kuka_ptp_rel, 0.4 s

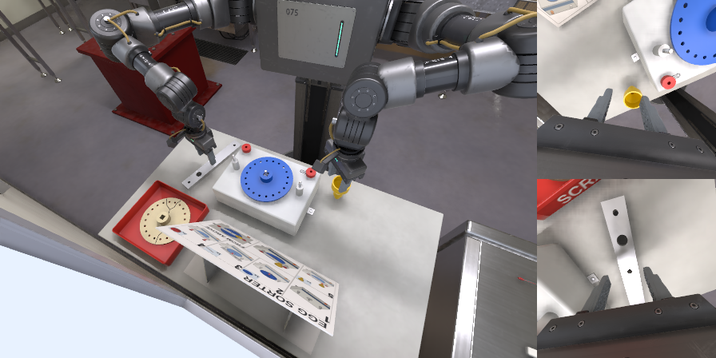R joints 95 41 -114 121 -70 -8 8, 435 -279 71, 1 0 -100, -36 -93 0, 58. L joints 113 26 -114 118 -68 12 133, 461 183 190, 0 -1 -100, -74 -68 1, 48. Torso joints 757. Base. Camera 867 177 787, -49 -24 -84, -36 93 -6

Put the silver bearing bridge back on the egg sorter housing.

R: PTP_REL {A1 -2.29, A2 -0.30, A3 -0.52, A4 1.07, A5 0.73, A6 -2.94, A7 1.15}
L: PTP_REL {A1 0.11, A2 0.89, A3 -0.10, A4 0.62, A5 -0.06, A6 -0.22, A7 -0.31}
